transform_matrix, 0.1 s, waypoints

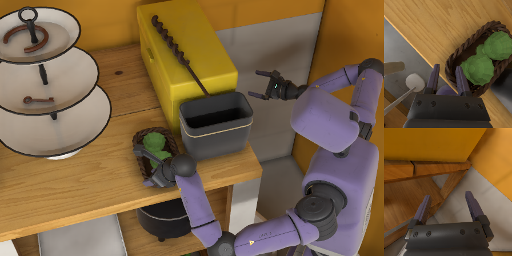R 426 -352 11, 98 -5 -18, 6 -84 54, 68. L 509 206 66, 63 -12 -76, -7 -99 11, 32. Camera 3 955 1200, 31 -62 -72, -89 -46 1
right matrix: 0.181 0.055 0.982 0.426 0.536 -0.842 -0.051 -0.352 0.824 0.536 -0.182 0.011; gripper: 0.068
left matrix: 0.770 -0.067 0.635 0.509 0.017 -0.992 -0.125 0.206 0.638 0.107 -0.763 0.066; gripper: 0.032

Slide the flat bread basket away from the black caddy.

right matrix: 0.174 0.058 0.983 0.426 0.535 -0.844 -0.045 -0.352 0.827 0.534 -0.178 0.011
left matrix: 0.766 -0.056 0.640 0.516 0.027 -0.993 -0.118 0.206 0.642 0.108 -0.759 0.040
